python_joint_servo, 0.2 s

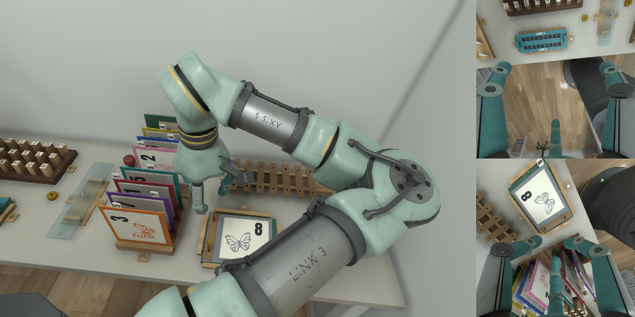R joints 97 79 -77 131 -126 134 89, 322 -380 171, -1 -3 -100, -9 100 -3, 38, tips 0 -33 147, 20 12 147, -20 12 147. L joints 124 31 -97 89 -106 127 -77, 483 165 328, 0 0 -100, 0 -100 0, 142, tips 0 82 147, 71 -41 147, -71 -41 147. Torso joints 294. Base. Camera 13 -316 595, 65 -26 -71, -32 -94 5
right.servo_j([1.687, 1.378, -1.346, 2.283, -2.206, 2.333, 1.553])
right.gripper.move(0.038)
right.move_thumb(0.000, -0.033, 0.147)
right.move_index(0.020, 0.012, 0.147)
right.move_middle(-0.020, 0.012, 0.147)
left.servo_j([2.159, 0.548, -1.695, 1.545, -1.856, 2.208, -1.337])
left.gripper.move(0.142)
left.move_thumb(0.000, 0.082, 0.147)
left.move_index(0.071, -0.041, 0.147)
left.move_middle(-0.071, -0.041, 0.147)
torso.move(0.294)
base.move(0.000, 0.000, 0.000)

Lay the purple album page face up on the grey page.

right.servo_j([1.736, 1.370, -1.348, 2.277, -2.203, 2.380, 1.413])
right.gripper.move(0.024)
right.move_thumb(0.000, -0.021, 0.147)
right.move_index(0.016, 0.009, 0.147)
right.move_middle(-0.016, 0.009, 0.147)
